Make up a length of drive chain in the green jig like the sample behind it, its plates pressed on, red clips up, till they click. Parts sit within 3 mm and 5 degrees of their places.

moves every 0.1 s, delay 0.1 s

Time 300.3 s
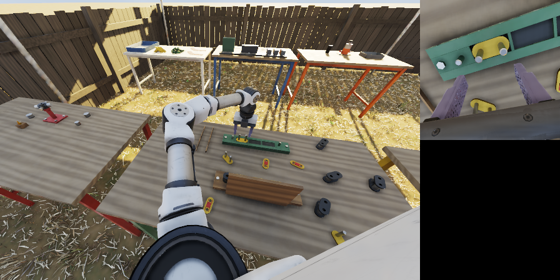C545 R546630389500600500594500466068e477560331

R472505462500534501500
R473509463500532500500
R475510465500528500500
R480509471499520500500
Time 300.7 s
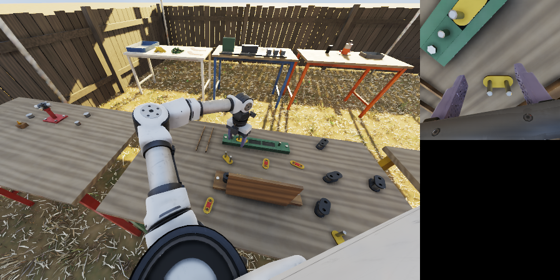C545 R535631374500600501570501428068e460558325

R485507479499511500500
R492504490499504500500
R497502497
hold
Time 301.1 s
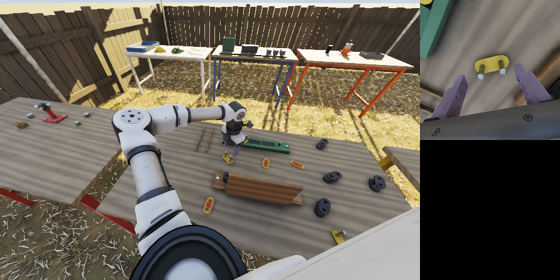C545 R528634365500600500554500416068e451558320

hold
hold
R496512497500498500500
R492525495500497500500
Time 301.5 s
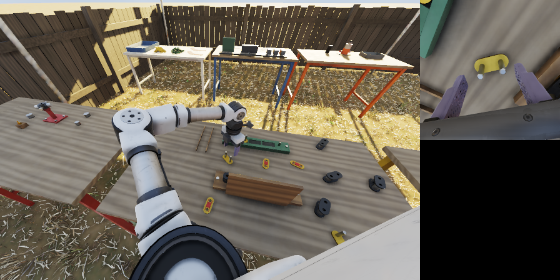C545 R528635365500600500555500416068e452559320

R492531495
R496526498
R499515499
R500506500
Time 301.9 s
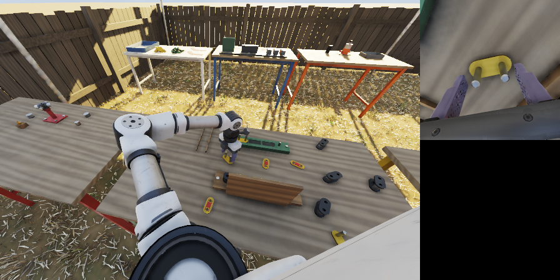C545 R526646363500600500557500418068e450563320

hold
R500500500
hold
R500499500500500500470
hold
R500500500
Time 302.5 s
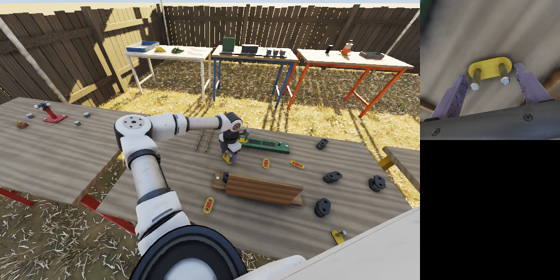C545 R526646363500600500557500418068e450564320

hold
hold
hold
hold
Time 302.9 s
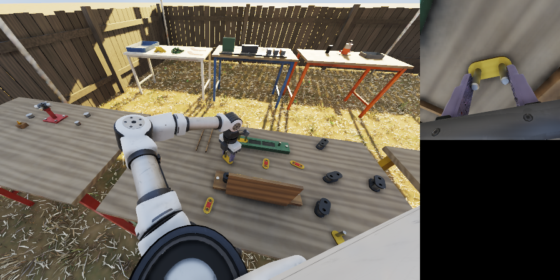C545 R526646363500600500557500418048e450564320

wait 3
R503489502
R507477505500498500500
R521468513500491500500
R534466521500483500500
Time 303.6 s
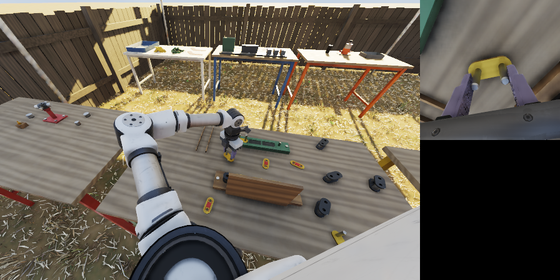C545 R528640365500600500558500419048e451562321

R545466528500476500500
R549467532500472500500
R552472534500469500500
R553479534500469500500
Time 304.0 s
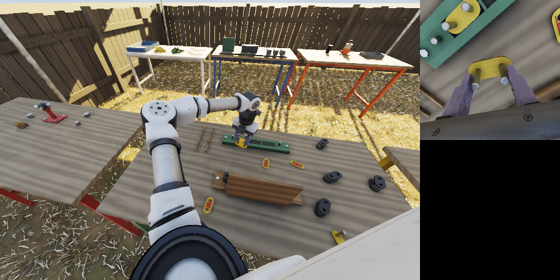C545 R546627376500600500582500443048e467557327

R552493533500472500500
R547506530501478500500
R533522522501487500500
R518531513501494499500
